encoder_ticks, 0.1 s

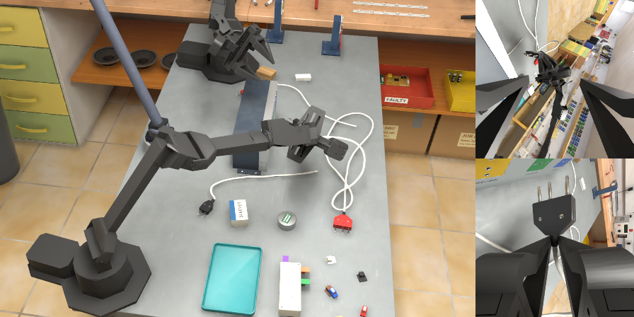R joints 43 38 64 49 52 33, 434 45 134, -5 77 -64, 24 63 74, 8. L joints 79 -15 124 -76 49 26, 281 128 258, 83 -41 -38, 48 15 87, 66. Camera 597 -1066 1107, -23 68 -69, 95 31 -1
2537,2480,2781,2606,2639,2424,8,2941,1878,3456,1183,2604,2341,66

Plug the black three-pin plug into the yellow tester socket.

2522,2523,2752,2670,2685,2315,4,2941,1878,3457,1183,2604,2341,65
